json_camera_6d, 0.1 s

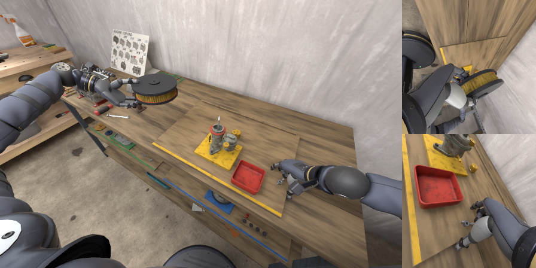R 294 173 544, 1 69 72, -21 -70 68, 68, tips 15 -9 124, 15 103 124, 7 44 74, -10 40 66, -21 39 60. L -232 -169 554, 98 -19 -5, -17 -67 -72, 42, tips 15 -19 124, 21 -76 125, 4 -76 125, -13 -75 121, -27 -72 109. Base. Camera 539, 0 -69 -72
{"right": {"position": [0.294, 0.173, 0.544], "rotation": [-0.977, 0.158, -0.144, -0.213, -0.703, 0.678], "gripper": 0.068, "thumb": [0.015, -0.009, 0.124], "index": [0.015, 0.103, 0.124], "middle": [0.007, 0.044, 0.074], "ring": [-0.010, 0.040, 0.066], "little": [-0.021, 0.039, 0.060]}, "left": {"position": [-0.232, -0.169, 0.554], "rotation": [-0.103, -0.719, 0.687, -0.166, -0.669, -0.725], "gripper": 0.042, "thumb": [0.015, -0.019, 0.124], "index": [0.021, -0.076, 0.125], "middle": [0.004, -0.076, 0.125], "ring": [-0.013, -0.075, 0.121], "little": [-0.027, -0.072, 0.109]}, "base": [0.000, 0.000, 0.000]}

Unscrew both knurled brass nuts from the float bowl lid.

{"right": {"position": [0.294, 0.159, 0.529], "rotation": [-0.977, 0.158, -0.143, -0.213, -0.704, 0.678], "gripper": 0.068, "thumb": [0.015, -0.009, 0.124], "index": [0.015, 0.103, 0.124], "middle": [0.007, 0.044, 0.074], "ring": [-0.010, 0.040, 0.066], "little": [-0.021, 0.039, 0.060]}, "left": {"position": [-0.231, -0.169, 0.553], "rotation": [-0.103, -0.720, 0.687, -0.173, -0.667, -0.725], "gripper": 0.027, "thumb": [0.014, -0.040, 0.119], "index": [0.021, -0.063, 0.123], "middle": [0.004, -0.068, 0.123], "ring": [-0.012, -0.072, 0.121], "little": [-0.027, -0.071, 0.109]}, "base": [0.000, 0.000, 0.000]}
